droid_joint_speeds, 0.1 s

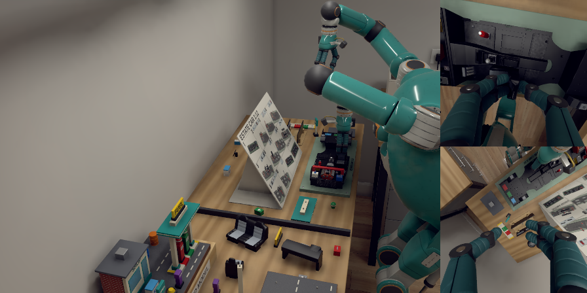R joints 112 90 -53 113 119 -113 -2, 387 -292 1130, 0 -1 -100, 51 86 -1, 40, tips 0 -29 145, 12 28 147, -12 28 147. L joints 131 18 -97 107 -76 65 26, 298 -101 873, 0 5 -100, 10 -99 -5, 13, tips 0 15 145, 12 -16 146, -12 -14 145. Torso joints 427. Base. Camera 220 1468 1688, 31 -84 -46, -95 -32 -6

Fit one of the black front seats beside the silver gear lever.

[-0.01, -0.01, -0.01, -0.01, -0.01, 0.00, -0.01, 0.69, 0.000, 0.000, 0.000, 0.000, 0.000, 0.000, 0.000, 0.000, 0.000, -0.01, 0.00, 0.00, -0.01, 0.00, 0.00, -0.01, 0.77, 0.000, 0.048, 0.005, 0.000, -0.024, 0.000, 0.000, -0.044, 0.005, 0.001, 0.000, 0.000, 0.00]
